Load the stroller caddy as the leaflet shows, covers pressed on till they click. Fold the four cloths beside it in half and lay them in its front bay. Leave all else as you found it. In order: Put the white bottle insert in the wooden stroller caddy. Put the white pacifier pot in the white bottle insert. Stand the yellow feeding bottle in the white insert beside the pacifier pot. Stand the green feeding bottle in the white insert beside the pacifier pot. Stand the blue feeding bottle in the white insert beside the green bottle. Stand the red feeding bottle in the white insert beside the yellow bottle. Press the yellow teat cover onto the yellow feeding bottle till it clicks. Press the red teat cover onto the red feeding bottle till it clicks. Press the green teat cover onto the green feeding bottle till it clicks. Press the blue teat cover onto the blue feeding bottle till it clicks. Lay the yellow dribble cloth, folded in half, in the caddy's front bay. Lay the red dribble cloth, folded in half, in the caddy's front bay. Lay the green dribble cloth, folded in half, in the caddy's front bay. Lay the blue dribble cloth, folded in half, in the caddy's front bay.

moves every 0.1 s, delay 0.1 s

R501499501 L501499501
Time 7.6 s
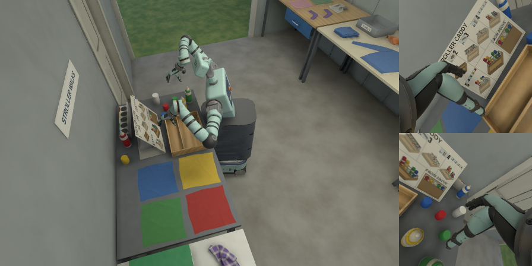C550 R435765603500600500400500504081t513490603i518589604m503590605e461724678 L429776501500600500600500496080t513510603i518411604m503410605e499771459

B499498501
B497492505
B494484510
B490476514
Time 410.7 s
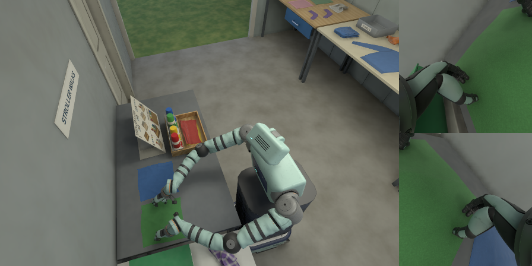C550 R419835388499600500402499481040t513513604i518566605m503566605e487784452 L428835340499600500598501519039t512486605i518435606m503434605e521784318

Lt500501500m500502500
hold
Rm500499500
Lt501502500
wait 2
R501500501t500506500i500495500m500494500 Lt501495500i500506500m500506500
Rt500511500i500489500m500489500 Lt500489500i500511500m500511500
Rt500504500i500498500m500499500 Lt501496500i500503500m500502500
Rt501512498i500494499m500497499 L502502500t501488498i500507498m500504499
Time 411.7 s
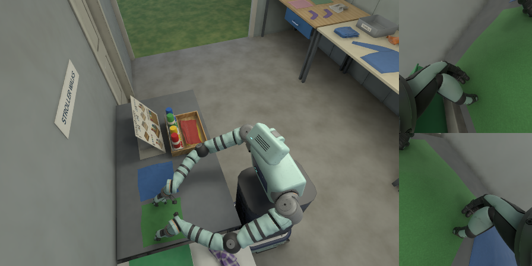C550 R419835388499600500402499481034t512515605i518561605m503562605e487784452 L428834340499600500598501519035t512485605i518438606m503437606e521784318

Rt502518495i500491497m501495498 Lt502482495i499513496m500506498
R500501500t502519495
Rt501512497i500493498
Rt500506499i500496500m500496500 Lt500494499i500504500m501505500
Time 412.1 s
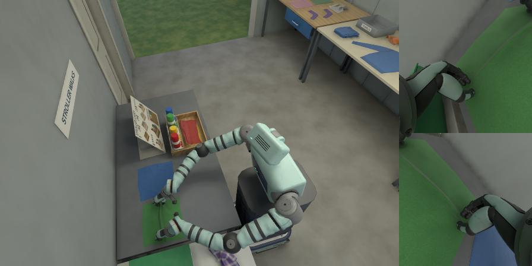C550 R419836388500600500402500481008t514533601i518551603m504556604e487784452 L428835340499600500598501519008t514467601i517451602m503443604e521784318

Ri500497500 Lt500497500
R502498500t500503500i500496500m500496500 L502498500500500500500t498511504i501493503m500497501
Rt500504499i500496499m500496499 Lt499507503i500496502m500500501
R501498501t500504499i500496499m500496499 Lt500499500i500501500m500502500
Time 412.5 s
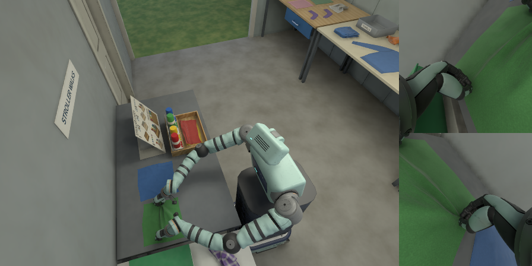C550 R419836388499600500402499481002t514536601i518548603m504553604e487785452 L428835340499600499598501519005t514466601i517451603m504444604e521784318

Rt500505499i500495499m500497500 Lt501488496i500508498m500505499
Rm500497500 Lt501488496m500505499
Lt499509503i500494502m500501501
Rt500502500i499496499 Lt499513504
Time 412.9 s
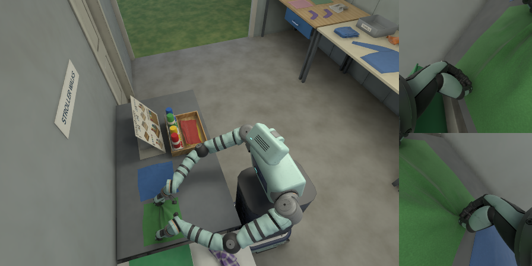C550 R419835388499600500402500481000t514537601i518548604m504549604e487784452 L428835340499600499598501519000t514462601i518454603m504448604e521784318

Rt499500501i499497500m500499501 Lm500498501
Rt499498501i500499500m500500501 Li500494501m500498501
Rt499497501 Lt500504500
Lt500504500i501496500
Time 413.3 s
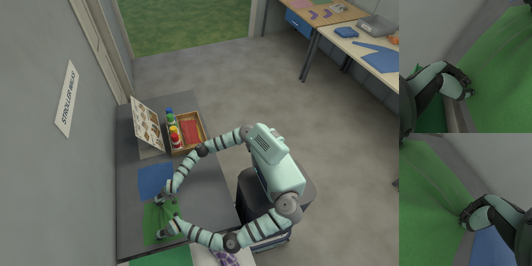C550 R419835388499600500402499481000t513535603i518548604m504549604e487784452 L428835340499600500598501519013t513473604i517447605m504446605e521784318

Rt500497501 Lt500504500i501496500
Ri500501501 Lt500504500
Lt500503501
Rt500498501 Li500499501
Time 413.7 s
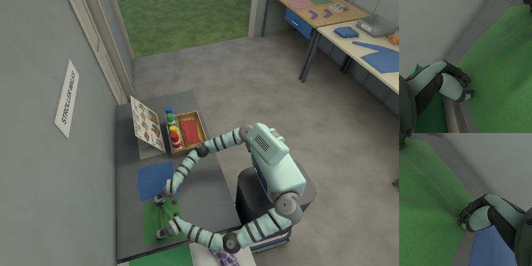C550 R419835388499600500402499481003t513532604i518547605m504549604e487784452 L428835340499600499598501519019t513477604i518443605m504447605e521784318

Lm500498501
Li500501500
Lt500501500
Rt500503499i500498499m500499500 Lm499498500
R501500500t501509497i499494498m500497499 Li499501500
R501501500t501516494i499490496m500495498
Rt502516493i499490496m500495498 Lt500500501i500502500
Rt502516493 Li500502500m500499500
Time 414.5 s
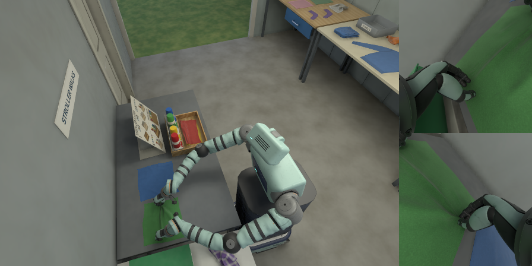C550 R419835388499600500402499481000t513534603i517546604m504546604e487784452 L428834340499600500598501519019t512477604i518444606m503445605e521784318

Rm500496499 Lt501500500
R501501501 Lm501501500
Rt502516493i500489496
Rm500496498
Rt502517493 Lm500501500
Lt500499500
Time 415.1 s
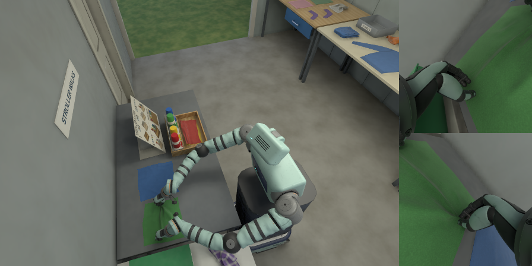C550 R419835388499600500402499481000t513534603i518545604m503545604e487784452 L428834340499600500598501519018t513476605i518446605m504445605e521784318

Li500499500
hold
Ri499489495m501496498
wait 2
R501498500 L501495500
R501495500 L501490500m500501500
R501493500 L501487500
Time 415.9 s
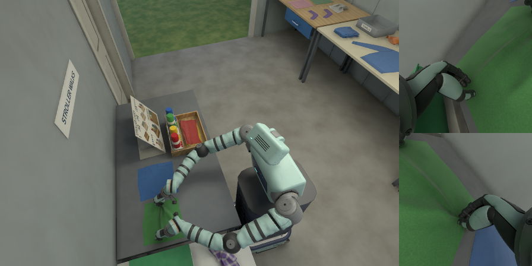C550 R419835388500600500402500481000t514534604i519546605m504545604e487784452 L428834340499600499598501519017t513476605i518445605m503446605e521784318

R502491501 L502487501
R502487501 L502491501m500499500
R502483501 L502495501
R501483501
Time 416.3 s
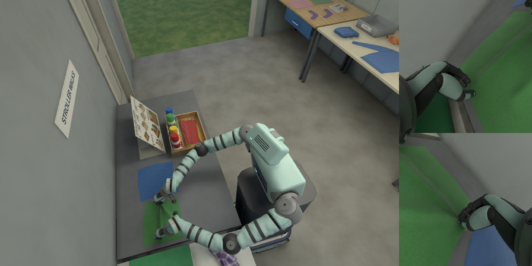C550 R419830388499600500402499481000t514535604i519546605m504545604e486782453 L428830340499600499598501519017t513476605i518445605m503446605e521782317

R501483500
R501483500
R502484501
R502490501
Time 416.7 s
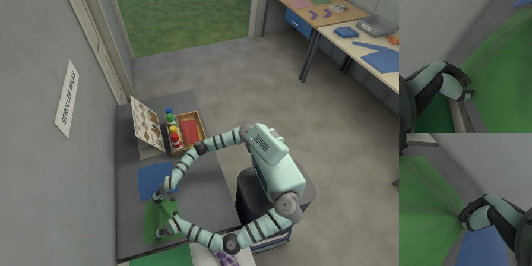C550 R419823388499600500402499481000t514535604i519546605m504545604e485780454 L428830340499600499598501519017t513476605i518445605m503445605e521782317

hold
R501498500
hold
hold
hold
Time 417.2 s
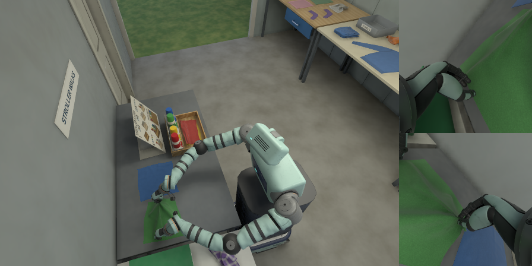C550 R419823388500600500402500481000t514535604i519546605m504545604e485779454 L428830340499600499598501519017t513476605i518445605m503445605e521782317

hold
L502498500
hold
L502498500
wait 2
L502499502t500506500i500495500m500495500
L502500504t500511500i500489500m500489500
L502500504500501501500t500515500i500486500m500486500
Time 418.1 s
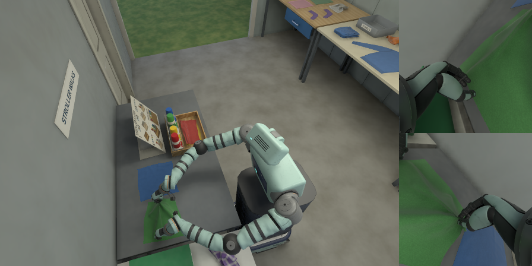C550 R419823388500600500402500481000t514535604i519546605m504545604e485779454 L428830340499600500598501519026t513480605i518441606m503441605e521782317

L502499504
L502499504
L501500504
L501500503500501500500
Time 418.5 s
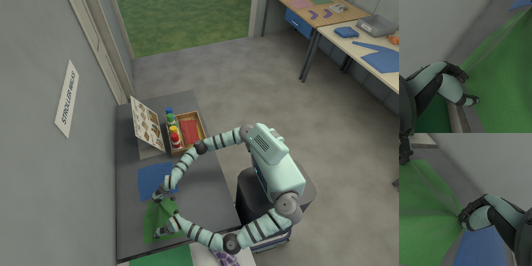C550 R419823388500600500402500481000t514535604i519546605m504545604e485779454 L428830342499600500598502518047t513491605i518431605m503431605e521783317

hold
L502498500
hold
hold
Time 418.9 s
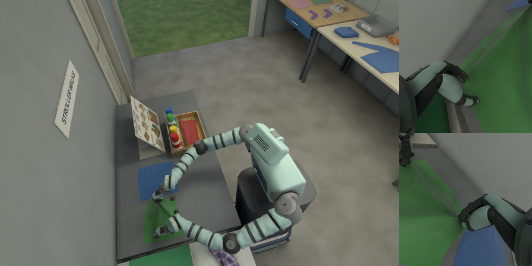C550 R419823388500600500402500481000t514535604i519546605m504545604e485779454 L428831342499600500599501517048t513491605i518431605m503430605e521783317

L502502500
L501506500
L501507501
L502506501500499500500
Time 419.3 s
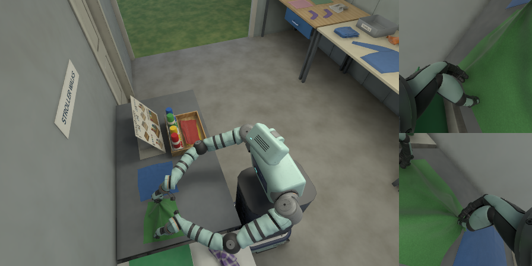C550 R419823388500600500402500481000t514535604i519546605m504545604e485779454 L428833342499600500599501517048t513491605i518431605m503430605e521784318

L502503501
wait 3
L501500500
L502501500
Lm500499500
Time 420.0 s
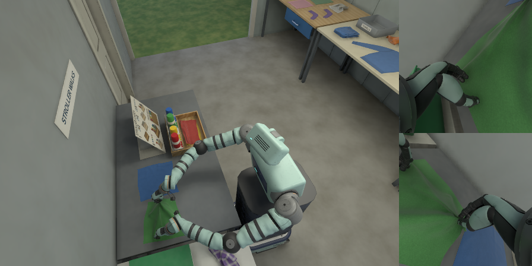C550 R419823388500600500402500481000t514535604i519546605m504545604e485779454 L428835342499600500598501518048t512492605i518431605m503431605e521784319

L501502500
hold
Lt501499500
hold
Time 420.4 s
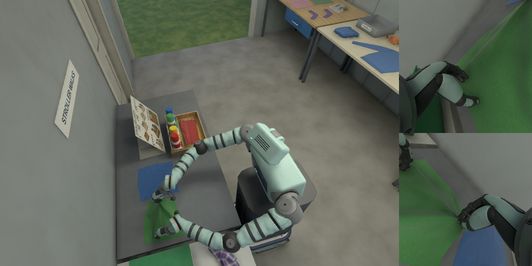C550 R419823388500600500402500481000t514535604i519546605m504545604e485779454 L428835342499600500598501518048t512492604i518431605m503430605e521784319

L502502500i500499500
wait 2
Lt501497500i500502500m500502500
Lt500495500i500505500m500505500
hold
Li500505500
Lt500499500i500505500m500505500
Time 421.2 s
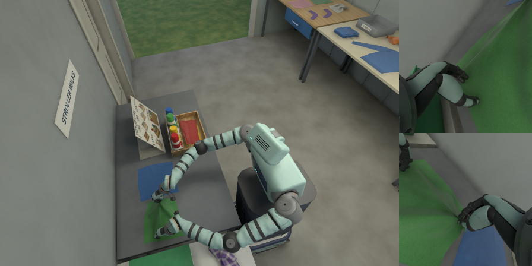C550 R419823388500600500402500481000t514535604i519546605m504545604e485779454 L428835342499600500598501518046t512491604i518432606m503433605e521784319

L502503500m500505500
Li500505500m500505500
L502502500i500505500m500505500
Lm500505500
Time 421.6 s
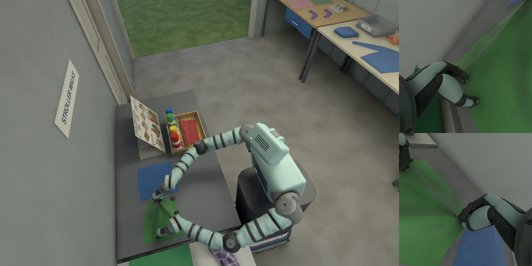C550 R419823388499600500402499481000t514535604i519546605m504545604e485779454 L428835342498600500598502518044t512492604i518433606m503437605e521784319

Li500501499m500505500
Lm500505500
Lm500505500
L502503500t501494500i500503500m500502499
Lt501486499i500508500m500504499
L503502500t502478497i500512498m500506498
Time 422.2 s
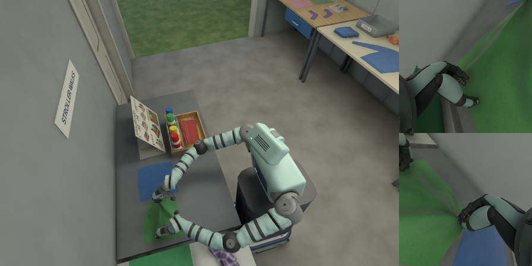C550 R419822388499600500402499481000t514535604i519546605m504545604e485779454 L428835342498600500598502518041t512492604i518436605m503441605e521784319

Lt502476496i500512498m500507498
Lt502478496i500510498m500507499
L500502500t501484496i500508498m500507499
Lt501489497i500507498m500507499
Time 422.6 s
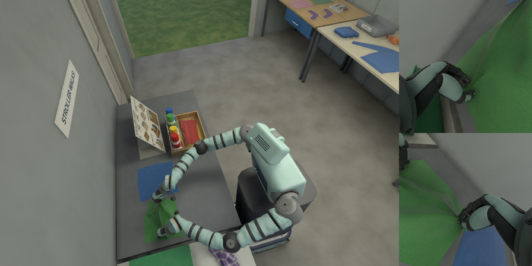C550 R419823388500600500402500481000t514535604i519546605m504545604e485779454 L428835342499600500598501518012t513473602i518448603m503448603e521785319

R502498501 Lt500493498i500507498m500507499
L503501501i499506499
Lt501495499i499506499m501504500
L501501500t501494499i500506499m501504500
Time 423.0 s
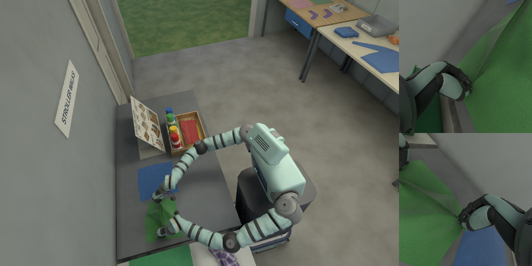C550 R419822388499600500402499481000t514535604i519546605m504545604e485780454 L428835342498600500598502518000t514464600i517454602m503456602e521785319

Li500506499m500504500
Lt501493498i500506499m500504500
Lt501492497i499507498m500504499
Li499508498m500504499
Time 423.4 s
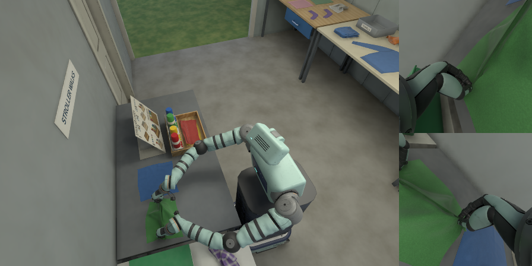C550 R419823388499600500402499481000t514535604i519546605m504545604e485779454 L428835342498600500598502518000t514463601i517456603m504460603e521785319

Lt501491497m500504499
Li500508497
Lt501491497i500509497m500504499
Lt501490496i500509496
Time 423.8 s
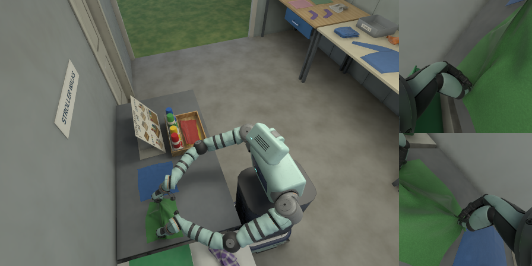C550 R419823388500600500402500481000t514535604i519546605m504545604e485780454 L428835343498600500598502518000t513462601i517456604m503462603e521785319

Li500510496m501504498
Lt502489495m501504498
L502498500500500500500i499510496
L502496501
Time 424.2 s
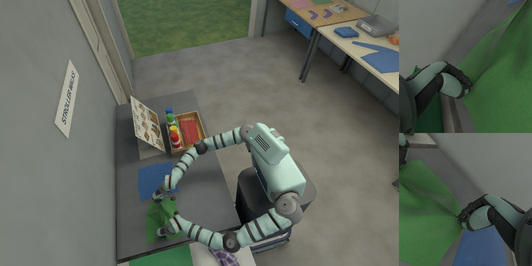C550 R419823388500600500402500481000t514535604i519546605m504545604e485780454 L428835342498600500598502518000t513462601i518457604m504463603e521785319

L502494501
L502491501i499511495m501504498
L503489500
L502492499t502489495
